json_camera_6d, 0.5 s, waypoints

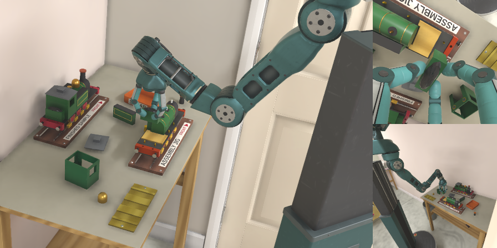R -107 -35 1642, -11 83 54, -32 49 -81, 24, tips 0 -23 153, 16 9 151, -16 9 151. Base. Camera 1013, 12 -84 -52
{"arm": {"position": [-0.107, -0.035, 1.642], "rotation": [0.939, 0.269, -0.215, -0.325, 0.486, -0.812], "gripper": 0.024, "thumb": [0.000, -0.023, 0.153], "index": [0.016, 0.009, 0.151], "middle": [-0.016, 0.009, 0.151]}, "base": [0.000, 0.000, 0.000]}

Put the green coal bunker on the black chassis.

{"arm": {"position": [-0.106, 0.019, 1.657], "rotation": [0.945, 0.264, -0.193, -0.304, 0.492, -0.816], "gripper": 0.009, "thumb": [0.000, -0.010, 0.148], "index": [0.006, 0.004, 0.145], "middle": [-0.006, 0.003, 0.145]}, "base": [0.000, 0.000, 0.001]}
